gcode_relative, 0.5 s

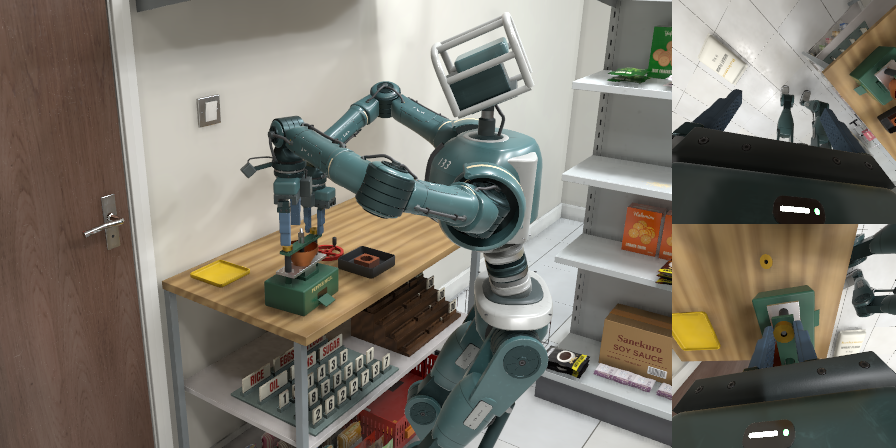R 456 -200 186, 0 0 -100, -94 33 0, 26. L 442 238 354, 0 0 -100, 0 -100 0, 110. Base. Camera 184 1636 904, 11 -93 -35, -99 -11 0

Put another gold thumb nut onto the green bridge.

T1 G91 G1 X-0.1 Y0.6 Z0.8 A0.0 B0.0 C13.2 S37.4
